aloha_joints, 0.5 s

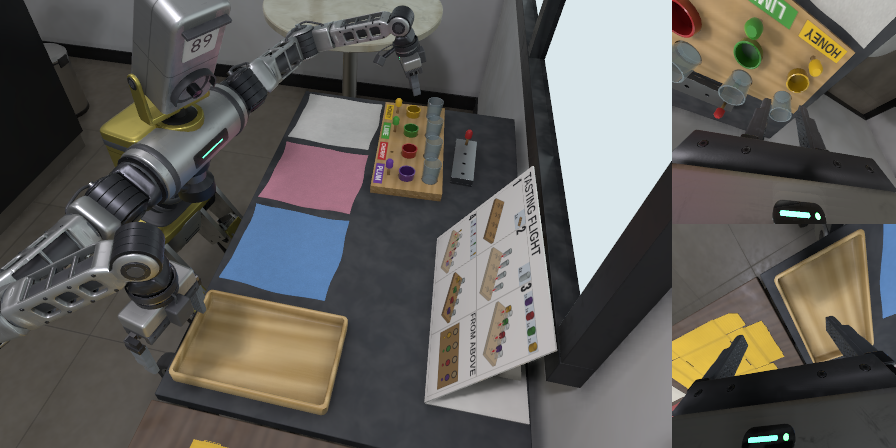R joints 146 84 -115 116 -70 115 -144, 305 -381 982, 0 0 -100, 0 100 0, 110. L joints 131 93 -111 87 78 -94 24, 377 607 919, 26 17 -95, -54 84 1, 36. Torso joints 272. Base. Camera 697 -627 1665, -28 62 -73, 90 43 1
[2.286, 1.628, -1.937, 1.517, 1.368, -1.634, 0.426, 0.33, 2.555, 1.464, -2.006, 2.033, -1.222, 2.008, -2.518, 1.00, 0.272, 0.000, 0.000, 0.000]

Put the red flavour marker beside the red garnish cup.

[2.153, 1.374, -1.974, 1.352, 1.459, -1.480, 0.566, 0.33, 2.555, 1.464, -2.006, 2.032, -1.222, 2.008, -2.518, 1.00, 0.272, 0.000, 0.000, 0.000]
